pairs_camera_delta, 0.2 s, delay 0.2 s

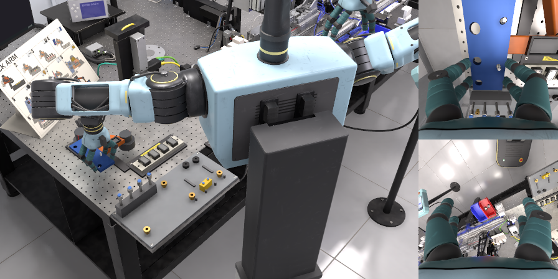R 399 -305 1365, 0 75 66, -95 20 -22, 112, tips 19 -66 131, 19 66 131, -19 66 131, -19 -66 131. L -356 66 1554, -2 74 67, 68 -49 55, 51, tips 19 33 130, 19 -34 131, -19 -34 131, -19 33 131. Base. Camera 1180, 0 -75 -67

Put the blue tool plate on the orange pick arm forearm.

R: position x=+1 y=+0 z=+0 rotation rx=-0.1 ry=+0.0 rz=+0.0 | L: position x=+0 y=+1 z=+0 rotation rx=+0.2 ry=-0.1 rz=+0.1 grip=+5 thumb thumb_x=+0 thumb_y=+4 thumb_z=+0 index index_x=+0 index_y=-4 index_z=+0 middle middle_x=+0 middle_y=-4 middle_z=+0 ring ring_x=+0 ring_y=+4 ring_z=+0 | base forward=+0 left=+0 turn_left=+0.0
